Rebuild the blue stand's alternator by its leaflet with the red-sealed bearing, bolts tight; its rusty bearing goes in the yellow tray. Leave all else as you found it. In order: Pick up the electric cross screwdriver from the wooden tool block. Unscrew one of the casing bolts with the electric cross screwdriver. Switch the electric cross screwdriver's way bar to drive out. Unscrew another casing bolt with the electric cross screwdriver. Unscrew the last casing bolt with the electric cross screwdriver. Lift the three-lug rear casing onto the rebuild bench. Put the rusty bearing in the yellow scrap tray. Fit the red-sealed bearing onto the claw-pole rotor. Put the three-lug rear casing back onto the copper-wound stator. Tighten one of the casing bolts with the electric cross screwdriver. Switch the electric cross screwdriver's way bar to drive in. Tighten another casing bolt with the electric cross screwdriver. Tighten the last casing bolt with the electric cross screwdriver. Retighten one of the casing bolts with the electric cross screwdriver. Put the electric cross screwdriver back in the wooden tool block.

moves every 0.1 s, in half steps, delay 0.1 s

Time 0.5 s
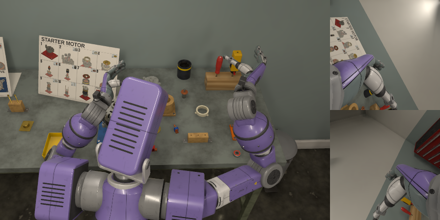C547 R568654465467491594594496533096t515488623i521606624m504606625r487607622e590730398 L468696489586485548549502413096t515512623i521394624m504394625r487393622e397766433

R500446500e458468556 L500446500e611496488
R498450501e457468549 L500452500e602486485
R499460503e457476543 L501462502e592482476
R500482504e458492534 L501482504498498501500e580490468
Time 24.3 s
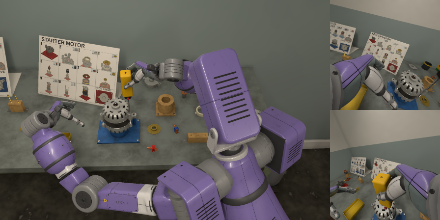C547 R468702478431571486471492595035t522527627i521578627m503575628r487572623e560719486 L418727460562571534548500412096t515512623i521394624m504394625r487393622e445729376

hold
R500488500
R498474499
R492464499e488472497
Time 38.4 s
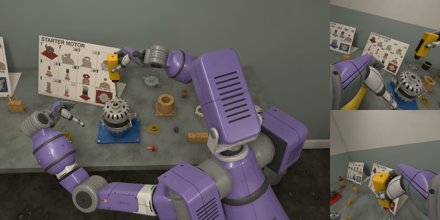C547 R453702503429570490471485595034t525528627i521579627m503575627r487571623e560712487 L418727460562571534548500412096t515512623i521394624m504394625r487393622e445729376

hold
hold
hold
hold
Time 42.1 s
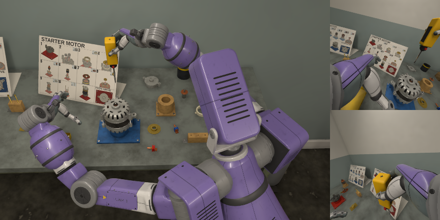C547 R453681503430571488471487595034t524528627i521579627m503575628r487571623e555696484 L418720460562571534548500412096t515536606i521370607m504370608r487369605e444725378

hold
hold
hold
hold
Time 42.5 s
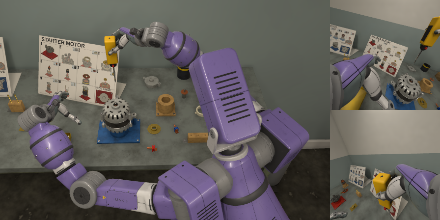C547 R453681503430571489471487595034t524528627i521579627m503575628r487571623e555695484 L418720460562571534548500412096t515536606i521370607m504370608r487369605e444724377

B500500499
B500500493
B500501481
B500501467
R502498501 B500501453
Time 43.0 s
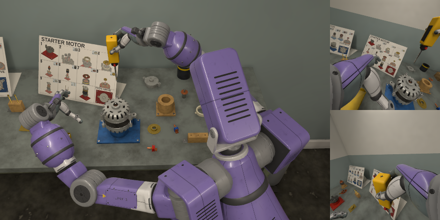C547 R455681505430571490473487595034t524528627i521579627m503575628r487571623e557695484 L420720463563571533546500411096t515536606i521370607m504370608r487369605e444724380

B500500441
B500501433
B500501426
B500501423
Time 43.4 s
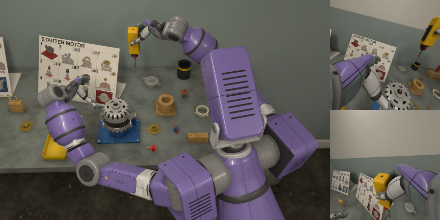C547 R477680521429571501489487598034t524528627i521579627m503575628r487571623e574695484 L435720486567571522531500405096t515536606i521370607m504370608r487369605e446724399

B501501422
B501501423
B500501427
B500501433
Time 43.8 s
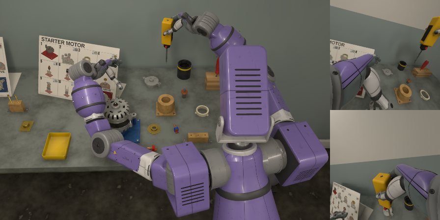C547 R512680538431571517511487599034t524528627i521579627m503575628r487571623e598695480 L463720512571571507510500400096t515536606i521370607m504370608r487369605e454724425

B500501442
B500501454
B500501467
B500500481
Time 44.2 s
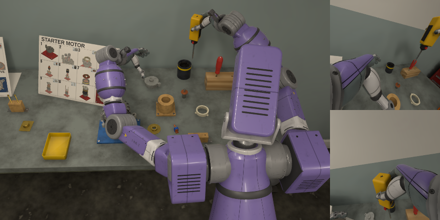C547 R540680545435571528527487595034t524528627i521579627m503575628r487571623e615695473 L488720528571571495493500400096t515536606i521370607m504370608r487369605e464724444

hold
hold
hold
hold
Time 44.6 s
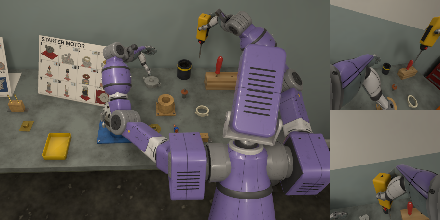C547 R546680545436571530530487594034t524528627i521579627m503575628r487571623e619695471 L493720530570571492489500401096t515536606i521370607m504370608r487369605e467724447

hold
hold
L476504472504510511500t500496504i500504504m500504504r500505504
L454508444511518522500t500494505i500504503m500503501
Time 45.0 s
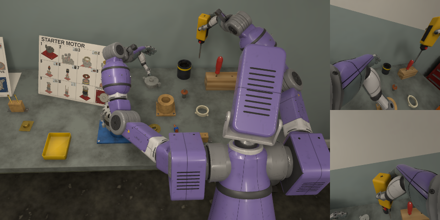C547 R546680545436571530530487594034t524528627i521579627m503575628r487571623e619695471 L493720530570571492489500401096t515536606i521371607m504370608r487369605e467724447

L441508431512522528500t500498501i500501501m500502501r500502502
L441510431512522530500t500497502i500503502m500502501r500501501
L441508431512524530500t500488507i500508505m500505503
L443510430512524530500t500500501i500500501m500499500
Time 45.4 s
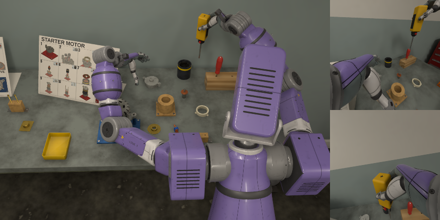C547 R546680545436571530530487594034t524528627i521579627m503575628r487571623e619695471 L480723516553584490474505404096t515532610i521375610m504373611r487373608e459725439

L443510430512524528500t500493504i500504502m500503501
L443510430512524528500t500506497i500496498m500499500
L442510428510524531500i500498499
L443510430510522531500
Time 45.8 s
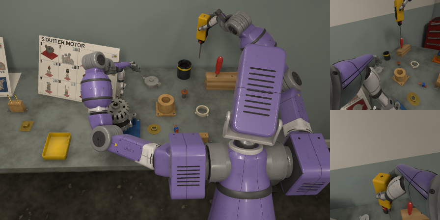C547 R546680545436571530530487594034t524528627i521579627m503575628r487571623e619695471 L467725502532594491456507410096t515528613i521377612m504375612r487374608e452725428

L443512432510522529500t500503498
L448516435512524528500
L464534452512522526500
L482550471509520525500
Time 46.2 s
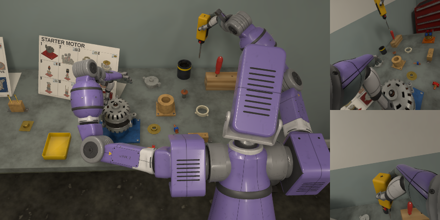C547 R546680545436571530530487594034t524528627i521579627m503575628r487571623e619695471 L455728488511599497442504419096t515532611i521375611m504375612r487374608e445723415

L493542487506514517500
L497520495
L500506498500502502500
hold
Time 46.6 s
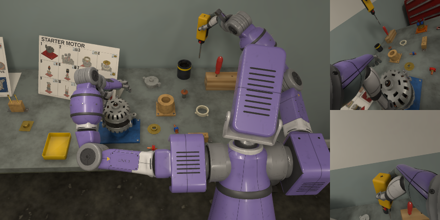C547 R546681545436571530530487594034t524528627i521579627m503575628r487571623e619695471 L453735486500600500435500424096t515532611i521375611m504375612r487374608e444724407

L500500500
hold
L500502500
L502518500
L502534502e499506484
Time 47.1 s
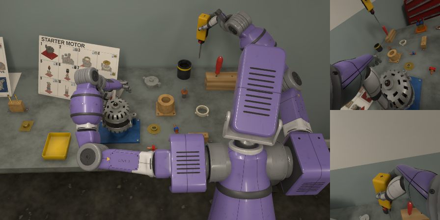C547 R546680545436571530530487594034t524528627i521579627m503575628r487571623e619695471 L453736486500600500435500424096t515532611i521375611m504375612r487374608e444724407

L502542502e499510484
L502540502
L502534500
L500528500
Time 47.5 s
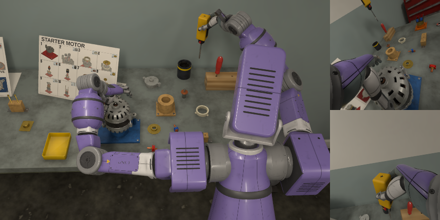C547 R546681545436571530530487594034t524528627i521579627m503575628r487571623e619695471 L454744486500600500435500424096t515532611i521375611m504374612r487374608e443726405

L500526500
L500522500
L500512500
hold
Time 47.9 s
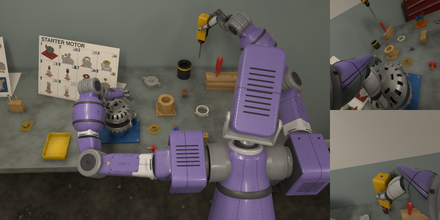C547 R546680545436571530530487594034t524528627i521579627m503575628r487571623e619695471 L454749486500600500435500424096t515532611i521375611m504375612r487374608e444728403

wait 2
Lt500495504i500506505m500504504r500505504
hold
Li500506505m500505504r500505504
Lt500502498i500507505m500506504r500505504
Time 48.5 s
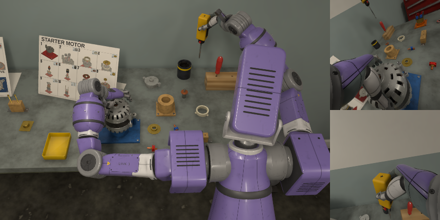C547 R546680545436571530530487594034t524528627i521579627m503575628r487571623e619695471 L453749486500600500435500424096t515529613i521380616m504378616r487378612e444729403

Li500507505m500505504r500505504
Li500508505m500505504r500505504
Li500507504m500505503r500506504
Li500504501m500506503r500506504
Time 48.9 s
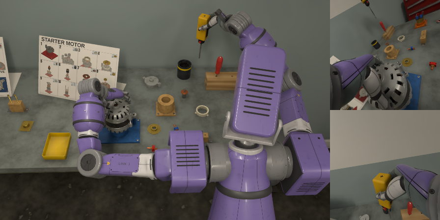C547 R546681545436571530530487594034t524528627i521579627m503575628r487571623e619695471 L454749487500600500435500424096t515531611i521385620m504383620r488383616e444729403

L500502498i500503501m500506503r500507503
Lm500505503r500507503
Lm500505503r500506502
L497504496m500505502r500504501
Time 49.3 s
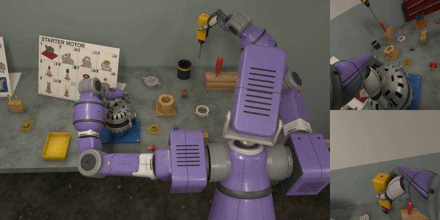C547 R546681545436571530530487594034t524528627i521579627m503575628r487571623e619695471 L454749487500600500435501424096t515532611i521386621m504390624r488391620e444729403

Lm500505501r500505500
Lm500501500r500505500
Lt500487508i500517507m500505501
Lt501471513i499528508m500511501r500506501
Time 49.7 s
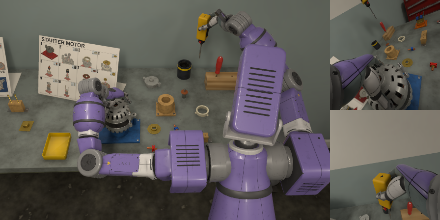C547 R546681546436571530530487594034t524528627i521579627m503575628r487571623e619695471 L454749487501600500435501424096t515532610i521386621m504394625r488397621e444729403

Lt503457514i499536508m500517501r500509502
Lt502461510i499536507m500518501r500510502
hold
Lt501462510i498536507
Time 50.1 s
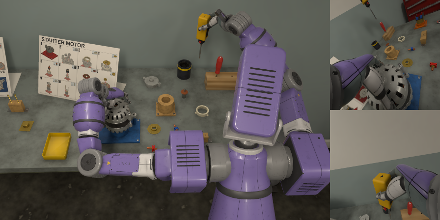C547 R546681545436571530530487594034t524528627i521579627m503575628r487571623e619695471 L454748487501600500435501424096t516526617i522389622m504396626r487399622e444728403

Lr501508501
Lt500463509i498537507
hold
Lt500464509
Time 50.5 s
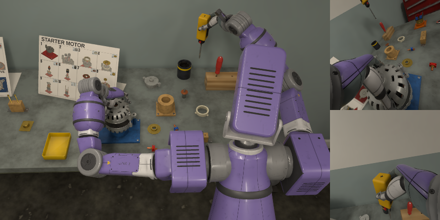C547 R546681545436571530530487594034t524528627i521579627m503575628r487571623e619695471 L454748487500600500434500425096t515526617i522389622m504395626r487399622e444728404

hold
Lt499466509r502509501
hold
Lt498468508m501519500r502510501
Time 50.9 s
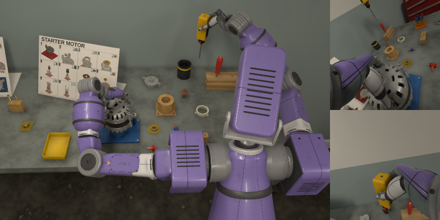C547 R546680545436571530530487594034t524528627i521579627m503575628r487571623e619695471 L454748487501600501434501425096t516525618i522390623m503395626r487399622e444728404

hold
L497512496
L498508498t498469508m501518501
L498504498
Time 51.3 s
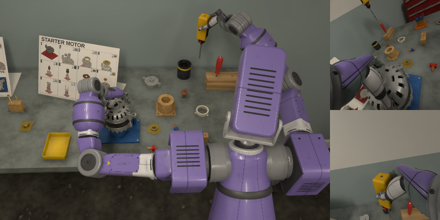C547 R546680545436571530530487594034t524528627i521579627m503575628r487571623e619695471 L454748487501600501435501424096t515525617i522391623m504395626r487399622e444728403

L497500496t497470508m501519501r503510501
L497498496
L497494496t497471508i497534506r503511501
L497492496
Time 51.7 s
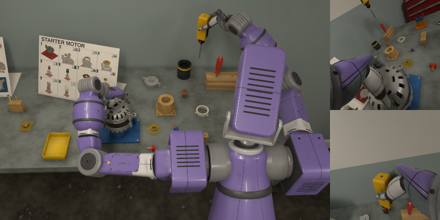C547 R546681546436571530530487594034t524528627i521579627m503575628r487571623e619695471 L454747487501600500435501424096t516526617i522392623m504396626r487400622e444728404

L495490497
L493492495t497470508i497528504m501516500r502508501
L493490495
L493498495t503462508i498524503m500510500r499498500
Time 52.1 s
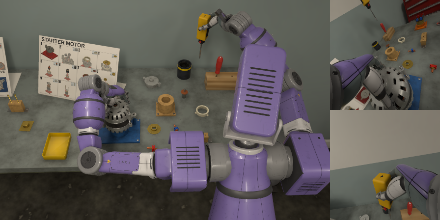C547 R546681546436571530530487594034t524528627i521579627m503575628r487571623e619695471 L455745487500600500435500424096t514523619i522400626m504400627r488403622e444727405

Lr499499500
Lt504464507i498524503m500511500r500503500
Lt504467506i498525503m500514500r501508501
L491506496t503474506i498522503m501512500r501505500
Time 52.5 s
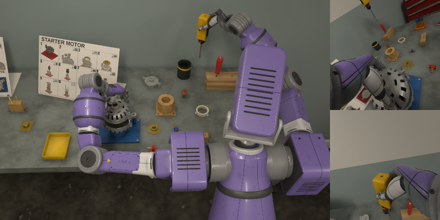C547 R546681546436571530530487594034t524528627i521579627m503575628r487571623e619695471 L455743487499600499434499425096t514518621i522401626m503399627r487402622e444726405

L491506496t502481505i499512502m500507500r500502500
L491502496t500498501i499502501m500501500r500499500
Lt500501500i500499500m500499500r500498500
L493502495t500503498i499499499m500499500r500497500
Lt500504498i500498500m500499500r500497500
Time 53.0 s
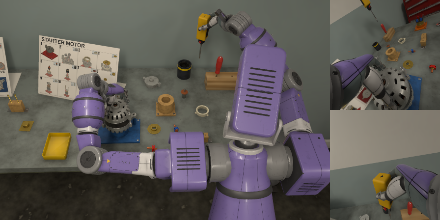C547 R546680545436571530530487594034t524528627i521579627m503575628r487571623e618695471 L454743486500600500435500424096t514518621i523398626m504396626r487401622e443726405

Lt500503497i500498499m500499499r500497500
Lt500505497i499490495m500492496r500489497
Lt500507495i498482488m500485490r500484493
Lt502510493i498477483m500483487r500478487
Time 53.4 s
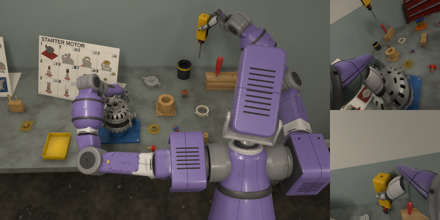C547 R546680545436571530530487594034t524528627i521579627m503575628r487571623e618695471 L454743486500600500435500424096t514524617i522392623m504390623r487393621e443726404

L500500500t503511491i499483487m500486489r500485490
Lt503507494i500491494m500490493r500490493
Li500498499r500494495
Lt497500499
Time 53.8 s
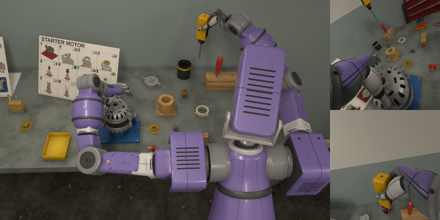C547 R546680545436571530530487594034t524528627i521579627m503575628r487571623e619695471 L454743486500600500435500424096t517535609i521372608m504372610r487373608e443726405

Lt498500499
hold
hold
L499504496505500495500
L497508495511500492500
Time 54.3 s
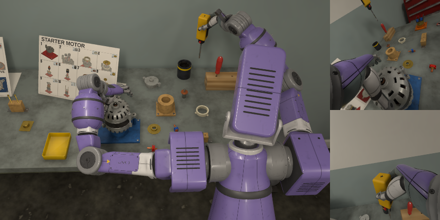C547 R546680545436571530530487594034t524528627i521579627m503575628r487571623e619695471 L454743486500600500435500424096t515535608i521372609m504372610r487371606e443726405

L494512493512500491500
L495512495509500492500
L497516496505500495500
L500518498
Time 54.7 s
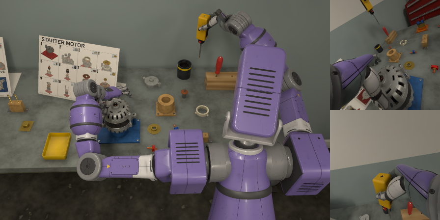C547 R546680545436571530530487594034t524528627i521579627m503575628r487571623e619695471 L453746486506600507435509425096t515535608i521372609m504371610r487371606e444730401

L500514500
L500506500
hold
hold
